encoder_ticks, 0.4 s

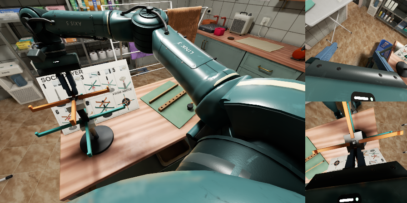R joints 104 15 -100 58 -61 99 -118, 527 -87 279, -25 9 -96, 32 95 1, 8. L joints 59 122 -54 138 -108 43 47, 373 445 328, 76 14 -63, 18 -98 0, 110. Torso joints 471. Base. Head -43 44. Camera 86 -57 554, 53 -50 -69, -69 -73 0
3229,2223,906,2712,1351,3171,700,8,2714,3431,1437,3614,820,2542,2587,110,471,0,0,2048,1553,2543

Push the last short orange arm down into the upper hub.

3213,2223,896,2723,1341,3155,706,0,2710,3423,1446,3609,823,2550,2585,110,470,0,0,2048,1553,2543
